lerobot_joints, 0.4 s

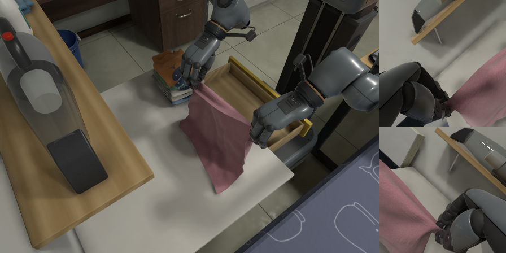R joints 51 47 -76 120 10 -72 85, 542 -12 937, 20 4 -98, 97 16 21, 0, tips 16 41 122, 24 55 124, 6 56 124, -13 51 121. L joints 1 16 13 120 -151 75 169, 540 233 959, 20 -4 -98, -96 17 -21, 0, tips 15 -39 124, 24 -51 125, 6 -48 124, -13 -47 121. Torso joints 687. Base. Camera 879 423 1496, -34 -47 -82, -81 58 0
{"right_j1.pos": 50.8, "right_j2.pos": 47.5, "right_j3.pos": -76.1, "right_j4.pos": 119.9, "right_j5.pos": 10.2, "right_j6.pos": -72.1, "right_j7.pos": 84.9, "right_grip.pos": 0, "right_thumb_x.pos": 16.1, "right_thumb_y.pos": 40.5, "right_thumb_z.pos": 122.3, "right_index_x.pos": 24.2, "right_index_y.pos": 55.4, "right_index_z.pos": 124.3, "right_middle_x.pos": 5.6, "right_middle_y.pos": 55.9, "right_middle_z.pos": 123.9, "right_ring_x.pos": -12.9, "right_ring_y.pos": 50.7, "right_ring_z.pos": 121.2, "left_j1.pos": 1.2, "left_j2.pos": 16.1, "left_j3.pos": 13.2, "left_j4.pos": 119.8, "left_j5.pos": -151.0, "left_j6.pos": 75.4, "left_j7.pos": 168.9, "left_grip.pos": 0, "left_thumb_x.pos": 15.5, "left_thumb_y.pos": -38.9, "left_thumb_z.pos": 124.4, "left_index_x.pos": 23.8, "left_index_y.pos": -51.1, "left_index_z.pos": 125.1, "left_middle_x.pos": 5.6, "left_middle_y.pos": -47.7, "left_middle_z.pos": 124.5, "left_ring_x.pos": -12.6, "left_ring_y.pos": -47.4, "left_ring_z.pos": 121.2, "t1.pos": 687.0, "forward.pos": 0.0, "left.pos": 0.0, "turn_left.pos": 0.0}

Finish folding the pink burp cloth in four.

{"right_j1.pos": 47.8, "right_j2.pos": 47.8, "right_j3.pos": -79.5, "right_j4.pos": 122.2, "right_j5.pos": 4.7, "right_j6.pos": -73.1, "right_j7.pos": 88.1, "right_grip.pos": 0, "right_thumb_x.pos": 18.8, "right_thumb_y.pos": 53.7, "right_thumb_z.pos": 116.9, "right_index_x.pos": 23.4, "right_index_y.pos": 46.5, "right_index_z.pos": 121.0, "right_middle_x.pos": 5.6, "right_middle_y.pos": 51.6, "right_middle_z.pos": 122.0, "right_ring_x.pos": -13.0, "right_ring_y.pos": 51.3, "right_ring_z.pos": 121.2, "left_j1.pos": -6.1, "left_j2.pos": 13.7, "left_j3.pos": 13.1, "left_j4.pos": 123.6, "left_j5.pos": -150.9, "left_j6.pos": 72.4, "left_j7.pos": 166.6, "left_grip.pos": 0, "left_thumb_x.pos": 19.2, "left_thumb_y.pos": -63.7, "left_thumb_z.pos": 114.7, "left_index_x.pos": 22.9, "left_index_y.pos": -35.0, "left_index_z.pos": 118.4, "left_middle_x.pos": 5.6, "left_middle_y.pos": -41.5, "left_middle_z.pos": 121.5, "left_ring_x.pos": -12.7, "left_ring_y.pos": -48.1, "left_ring_z.pos": 121.2, "t1.pos": 686.9, "forward.pos": 0.1, "left.pos": 0.0, "turn_left.pos": 0.0}
